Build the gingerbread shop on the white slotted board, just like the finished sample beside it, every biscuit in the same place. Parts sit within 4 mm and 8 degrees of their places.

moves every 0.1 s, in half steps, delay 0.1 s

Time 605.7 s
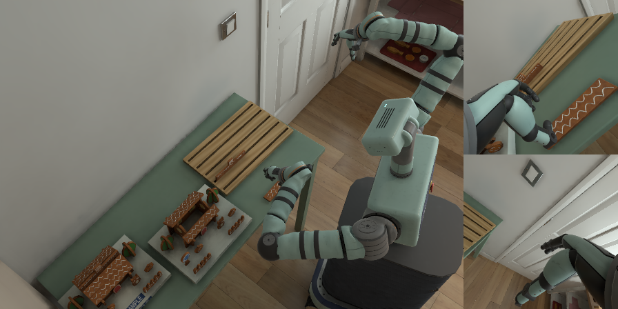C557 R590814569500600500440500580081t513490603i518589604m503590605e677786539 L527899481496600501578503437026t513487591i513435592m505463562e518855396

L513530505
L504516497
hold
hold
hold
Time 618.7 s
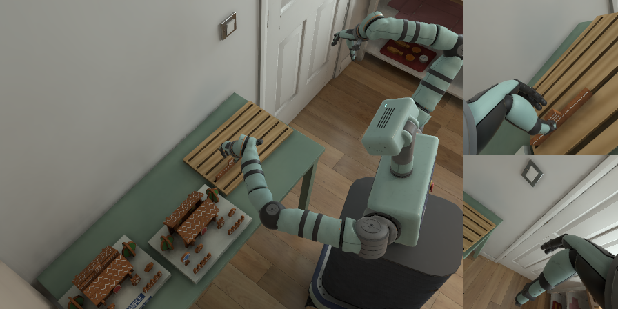C557 R590814569500600500440500580081t513490603i518589604m503590605e677786539 L483891504500600499574500433028t513483605i517443605m503442605e521845417

Lt500497500i500501500m500501500
hold
Lt500496500i500498500
L502498496t500499500i500501500m500501500
L502510496t500495499i500503499m500502499
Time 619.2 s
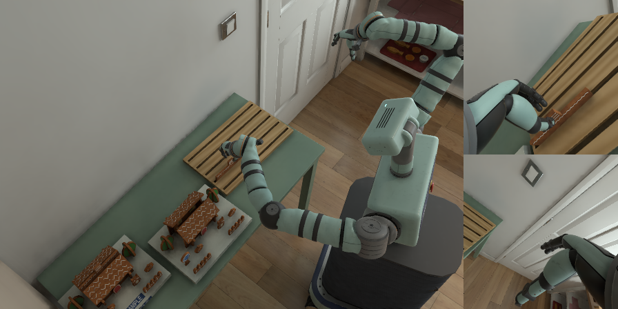C557 R590814569500600500440500580081t513490603i518589604m503590605e677786539 L483891504500600499574500433021t513479604i517445605m503445605e521845417

L502526496503500499500t500499500i501500500m500500499
L502532496i500498500m500499500e502514501
L502528496e501512503
L502516496
hold
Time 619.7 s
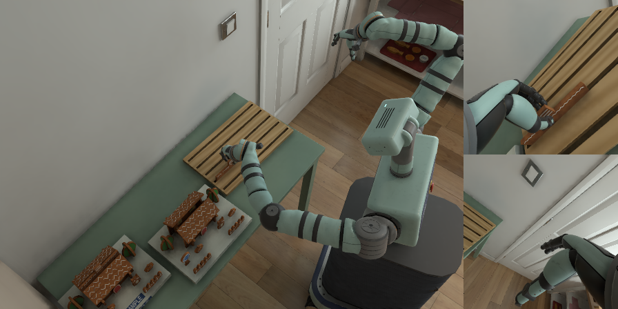C557 R590814569500600500440500580081t513490603i518589604m503590605e677786539 L483898504500600500574500433020t513477604i518445605m503445605e521848417

hold
Lt500498500i500502500m500502500
Lt500496500i500504500m500505500
Li500504500
Lt500496500i500504500m500505500
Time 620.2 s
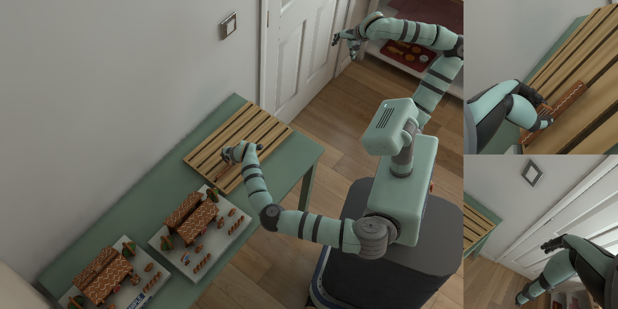C557 R590814569500600500440500580081t513490603i518589604m503590605e677786539 L483898504500600500574500433014t513474604i517447605m503448605e521848416

Lt500497500i500504500m500505500
Lt499497500i500504500m500505500
Lt499497500i500505500m500505500
Lt500496500i500505500
Lt500501500i500505500m500500499
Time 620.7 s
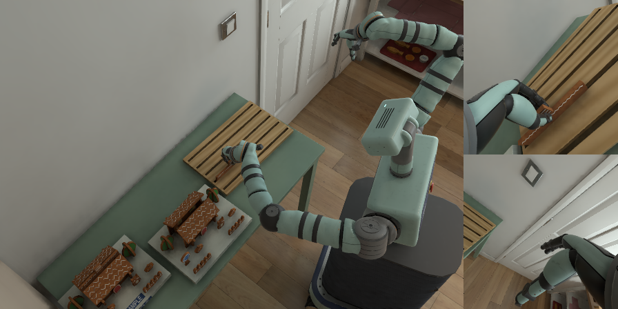C557 R590814569500600500440500580081t513490603i518589604m503590605e677786539 L483898504500600500574500432006t513472604i518453605m503453606e521848416

L501490498t500499500i500503500m500502499
L501482498t500494499i500503499m500503499
L500476496t501489497i500504498m500504499
L500468496t501488496i500505497
L501450494t501488496i499506497m501505498
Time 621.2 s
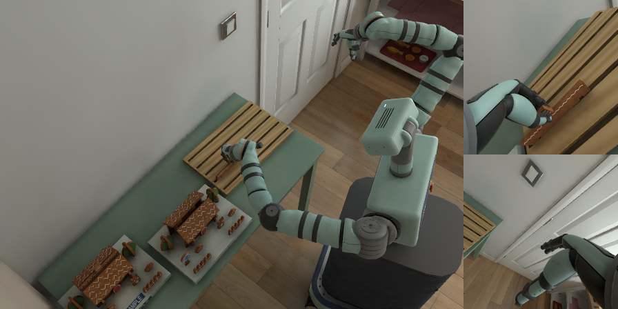C557 R590814569500600500440500580081t513490603i518589604m503590605e677786539 L483895504500600500574500433004t513471605i518454606m503454606e520847416

L498432487m501506498
L488420471i499507498
L478416455500498500500
L468426436
L461440423
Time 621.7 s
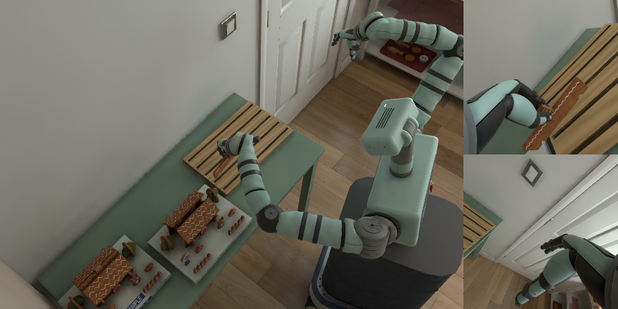C557 R590814569500600500440500580081t513490603i518589604m503590605e677786539 L479876497500600501574500433003t513470604i517454606m504455606e518838411

L457450417498498499500
L456456416
L457456414500498500500e497480444
L457456414e500480448
L458456415500498500500e502484454
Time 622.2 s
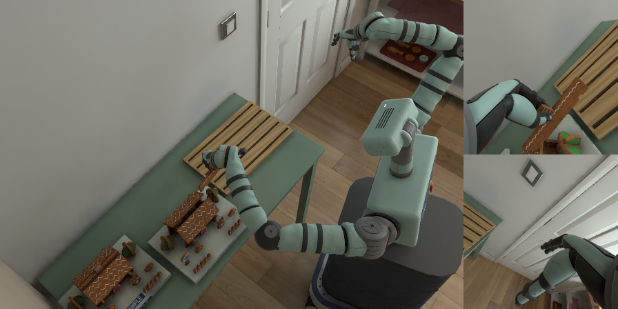C557 R590814569500600500440500580081t513490603i518589604m503590605e677786539 L465862472500600500575500434003t513470604i517454606m504455606e516831391

L458458415e502486461
L456458416498498499500
L456460416500498500500
L457474414500498500500
L458494415
